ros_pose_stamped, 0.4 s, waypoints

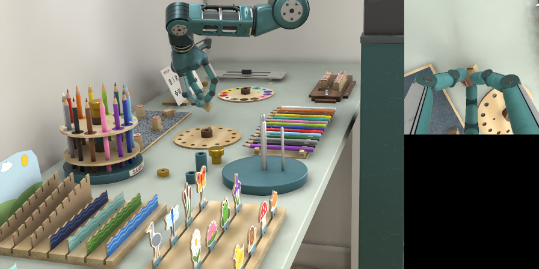R 337 22 55, -28 -14 -95, -60 80 6, 11, tips 0 -18 152, 6 4 147, -14 8 151. Base. Camera -179 1640 515, 30 -90 -31, -95 -29 -6
pose: {position: {x: 0.3374, y: 0.0224, z: 0.0553}, orientation: {x: 0.318, y: -0.935, z: 0.021, w: 0.157}}
gripper: {position: 0.0114}
thumb: {thumb_x: 0.0000, thumb_y: -0.0180, thumb_z: 0.1518}
index: {index_x: 0.0064, index_y: 0.0037, index_z: 0.1475}
middle: {middle_x: -0.0144, middle_y: 0.0083, middle_z: 0.1505}
base: {forward: 0.0000, left: 0.0000, turn_left: 0.000}

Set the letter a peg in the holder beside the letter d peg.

pose: {position: {x: 0.3332, y: 0.0335, z: 0.0559}, orientation: {x: 0.235, y: -0.963, z: 0.074, w: -0.111}}
gripper: {position: 0.0000}
thumb: {thumb_x: 0.0000, thumb_y: -0.0120, thumb_z: 0.1490}
index: {index_x: 0.0065, index_y: 0.0033, index_z: 0.1475}
middle: {middle_x: -0.0072, middle_y: 0.0042, middle_z: 0.1470}
